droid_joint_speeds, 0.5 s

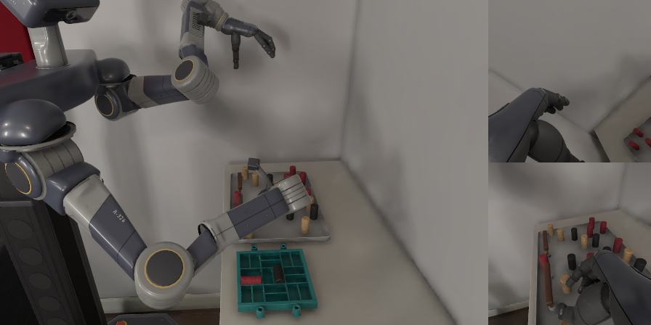R joints 28 63 -72 68 108 -75 -17, 472 1 945, -57 32 -76, 49 87 0, 15, tips 15 26 124, 15 68 125, 7 43 74, -10 40 66, -21 40 59. L joints -27 109 47 98 -60 -110 -67, 489 303 1288, 31 8 -95, -95 12 -30, 96, tips 15 12 123, 21 -106 124, 4 -106 125, -13 -107 122, -28 -104 102. Torso joints 578. Base. Camera 441 -769 1471, 1 89 -45, 100 -2 -2

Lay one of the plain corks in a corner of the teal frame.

[-0.15, -0.06, -0.04, 0.02, -0.11, 0.29, 0.26, 0.84, 0.000, 0.000, 0.000, 0.000, 0.000, 0.000, 0.000, 0.000, 0.000, 0.000, 0.000, 0.000, 0.000, 0.000, 0.000, 0.00, 0.00, 0.00, 0.00, 0.00, 0.00, 0.00, 0.00, 0.000, 0.000, 0.000, 0.000, 0.000, 0.000, 0.000, 0.000, 0.000, 0.000, 0.000, 0.000, 0.000, 0.000, 0.000, 0.000, 0.000, 0.000, 0.000]
